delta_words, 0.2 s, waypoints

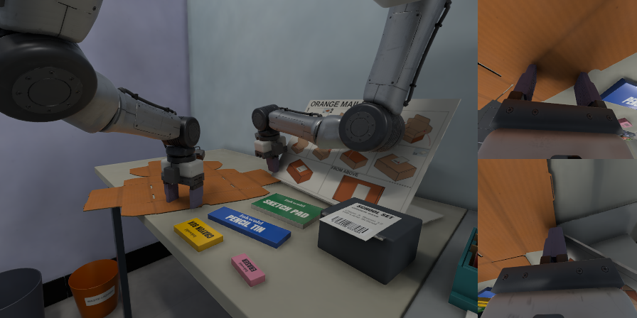R 119 219 800, 17 98 9, 87 -19 45, 0. L -138 245 584, 1 100 2, 88 0 -47, 67. Base. Camera 260, 0 23 97, 100 -1 0

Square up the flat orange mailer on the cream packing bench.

R right 14 down 10 near 1 tipright 1 L right 12 down 20 near 25 tipnear 1 ccw 2 open 1 B500500500
